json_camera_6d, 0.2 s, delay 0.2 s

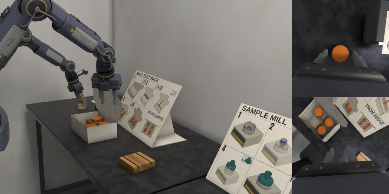R -152 16 1337, 3 82 57, 99 5 -12, 41. L -386 18 1947, 27 87 42, 53 23 -81, 80. Base. Camera 587, 2 -97 -26
{"right": {"position": [-0.152, 0.016, 1.337], "rotation": [0.131, -0.572, 0.810, 0.991, 0.054, -0.121], "gripper": 0.041}, "left": {"position": [-0.386, 0.018, 1.947], "rotation": [0.802, -0.444, 0.398, 0.533, 0.232, -0.814], "gripper": 0.080}, "base": [0.000, 0.000, 0.000]}

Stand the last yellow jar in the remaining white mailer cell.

{"right": {"position": [-0.152, 0.016, 1.336], "rotation": [0.131, -0.573, 0.809, 0.991, 0.055, -0.121], "gripper": 0.041}, "left": {"position": [-0.387, 0.023, 1.948], "rotation": [0.800, -0.449, 0.398, 0.533, 0.229, -0.814], "gripper": 0.045}, "base": [0.000, 0.000, 0.000]}
